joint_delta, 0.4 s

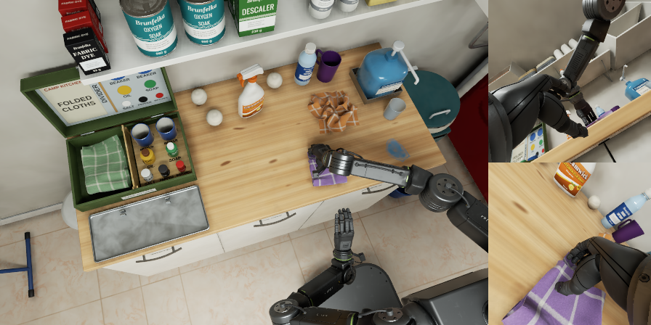R joints 81 -15 -92 41 53 -65 64, 631 138 916, -4 0 -100, 100 2 -4, 47, tips 12 9 104, 17 69 105, 3 70 105, -11 69 102, -23 71 92. L joints 23 50 -87 115 -102 -81 123, 407 123 926, 97 -24 -10, -10 2 -99, 70, tips 13 2 104, 18 -80 106, 4 -80 105, -11 -81 102, -23 -80 90. Torso joints 721. Base. Camera 270 540 2077, 35 -12 -93, -30 -95 1

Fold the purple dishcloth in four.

R497484504460505512478485t500507500i500493500m500492500r500491500l500491500 Lt500500500i500500500m500500500r500500500l500499500 B500500500
